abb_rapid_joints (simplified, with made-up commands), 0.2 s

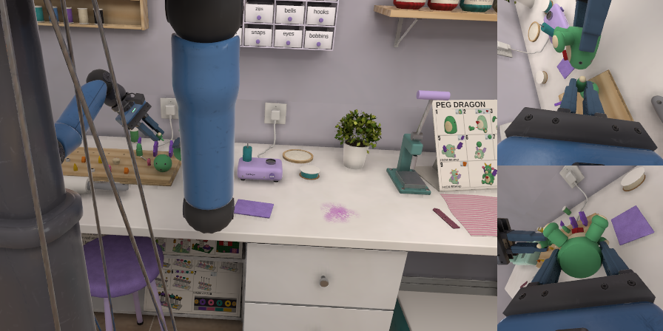R joints -14 1 96 44 -44 165, 570 22 129, 63 66 -40, 44 -73 -52, 72. L joints 5 13 101 37 -92 62, 579 129 161, 34 -57 -75, -75 32 -58, 17. Torso joints 676. Base. Camera -530 -437 626, 88 21 -42, 25 -97 4
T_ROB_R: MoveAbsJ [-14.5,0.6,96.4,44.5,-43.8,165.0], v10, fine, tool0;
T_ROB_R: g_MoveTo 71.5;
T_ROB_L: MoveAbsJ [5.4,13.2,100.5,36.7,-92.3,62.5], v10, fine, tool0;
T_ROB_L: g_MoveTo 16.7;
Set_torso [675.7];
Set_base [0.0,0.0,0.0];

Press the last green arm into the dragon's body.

T_ROB_R: MoveAbsJ [-14.4,0.5,96.5,44.7,-43.7,164.8], v10, fine, tool0;
T_ROB_R: g_MoveTo 61.5;
T_ROB_L: MoveAbsJ [3.5,12.0,100.8,38.5,-90.2,66.3], v150, fine, tool0;
T_ROB_L: g_MoveTo 0.0;
